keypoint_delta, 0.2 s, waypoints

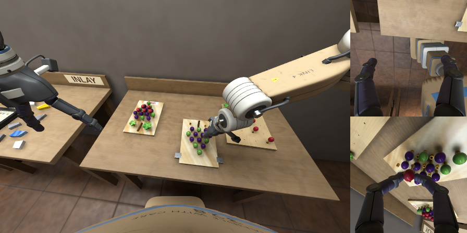R 159 447 315, -1 89 46, -70 32 -64, 17, tips 0 -16 146, 0 17 146. L -272 238 176, 0 100 0, 100 0 1, 126, tips 0 75 146, 0 -74 147. Base. Camera 558, 0 75 66, 100 0 0

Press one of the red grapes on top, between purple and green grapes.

R499531500492506489514496509t500523489i500467482 L501500500499500500499500500 B500500501
